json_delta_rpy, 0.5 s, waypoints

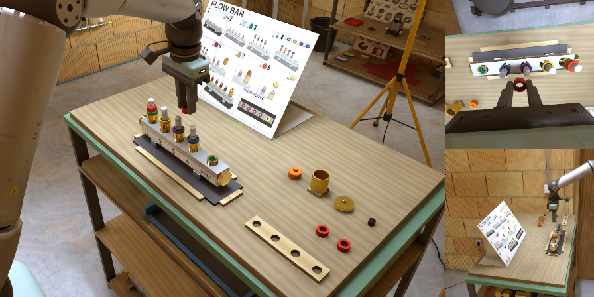R 570 230 191, 0 0 -100, -2 100 0, 25. Base. Camera 83 -424 668, 54 59 -59, 74 -67 2

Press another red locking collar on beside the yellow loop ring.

{"arm": {"position": {"x": -14.2, "y": 73.0, "z": -9.6}, "grip": 0.00}, "base": {"forward": 0.0, "left": 0.1, "turn_left": 0.0}}
